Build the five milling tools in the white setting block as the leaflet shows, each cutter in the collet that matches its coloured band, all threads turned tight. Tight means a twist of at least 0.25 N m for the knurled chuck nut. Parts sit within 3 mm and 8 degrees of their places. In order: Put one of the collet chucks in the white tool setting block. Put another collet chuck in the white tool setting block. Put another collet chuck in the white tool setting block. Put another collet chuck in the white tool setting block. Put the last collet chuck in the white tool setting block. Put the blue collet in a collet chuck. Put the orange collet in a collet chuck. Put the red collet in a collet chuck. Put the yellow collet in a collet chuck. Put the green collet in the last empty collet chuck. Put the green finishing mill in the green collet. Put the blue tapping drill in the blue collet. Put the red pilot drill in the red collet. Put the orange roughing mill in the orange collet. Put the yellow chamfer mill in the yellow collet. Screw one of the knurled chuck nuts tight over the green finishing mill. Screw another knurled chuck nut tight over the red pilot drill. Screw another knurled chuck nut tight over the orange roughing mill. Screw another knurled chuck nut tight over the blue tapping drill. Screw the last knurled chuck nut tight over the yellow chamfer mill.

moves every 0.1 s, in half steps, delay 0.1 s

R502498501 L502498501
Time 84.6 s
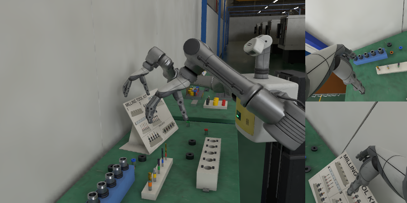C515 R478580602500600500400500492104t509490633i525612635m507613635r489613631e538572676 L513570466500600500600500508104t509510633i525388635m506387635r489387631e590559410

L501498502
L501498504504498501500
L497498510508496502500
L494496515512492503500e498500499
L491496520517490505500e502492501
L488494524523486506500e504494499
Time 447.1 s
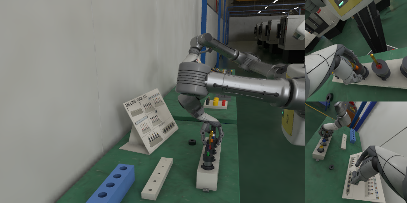C515 R554566633500600500435500424008t517534623i518568624m507547580r489543571e649548656 L565623532499600499407499463039t514477634i526422635m507423635r489457571e534530448

Lt501489498i499503499m500504499r500499498
L503498497t502479495i499508498m499509497r500500497
L502498499502500501500t501485497i499505499m500506498r500500497
Lt501486497r500500497
L505498497t501485496i499505499m500506498r500500497
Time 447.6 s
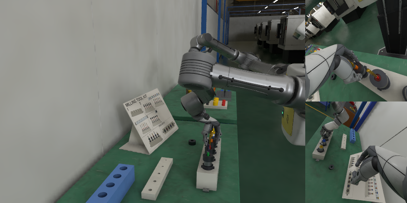C515 R554567633500600500435500424008t517534623i518568624m507547580r489543571e649549656 L565623532500600500418500443035t514475634i526424635m507424635r489457568e535528446

L505498497500506500500t501483496i499507499m500507498r500500497
L503498497499542502500t501479495i499510498m499510497r500499497e492532523
L502500499499584502500t501479495r500499497e488556555
L502500499500608500500t501481495i499509498r500499497
L502498499500614500500t501482496i499508499m500508498r500499497e499544591
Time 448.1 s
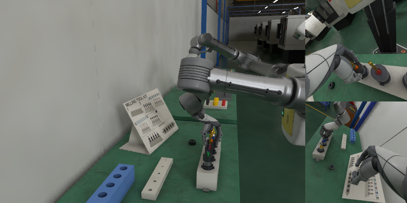C515 R554566633500600500435500424008t517534623i518568624m507547580r489543571e649548656 L565623532499600500402499479034t514475634i526425635m506425635r489456563e533537454

L505498497500616500500t501484497i499507499m501507498
L504498499500614500500t500485497i499506499r500499498e514518599
L503498497498614501500t500487497m500506498r500499499
L503498497499614502500t500490498i500504499m500504499e522502584
L502498499499614502500t500496500i500501500m500502500
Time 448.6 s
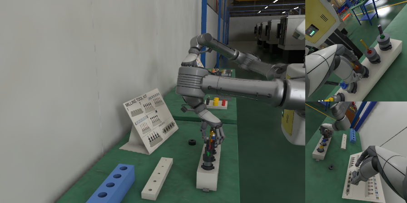C515 R554567633500600500435500424008t517534623i518568624m507547580r489543571e649548656 L565623532501600501432500573035t514475634i525425635m507424635r489454560e536541476

L503498497499608502500t500501500i499500500m501500500r500501501e519496554
L502498499499560502500i500499500m500499500
L502498499499502502500t500501500
L501500498499470502500i500499500m500499500
L501500496499464502500t500502500i499498500m500498500
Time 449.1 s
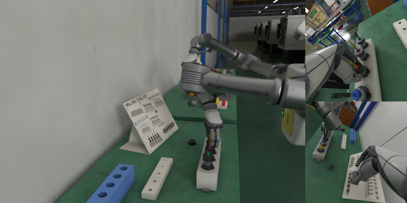C515 R554567633500600500435500424008t517534623i518568624m507547580r489543571e648549656 L566623532501600500476500597039t514477634i526422636m507423635r489455561e538541482

L501498496500464500500t500503500i499497500m500497500
L501498498500462500500t500502500i500498500e495500486
L501498498500462500500r500501504
L501498498500464500500r500501506
L501498496500464500500r500501506
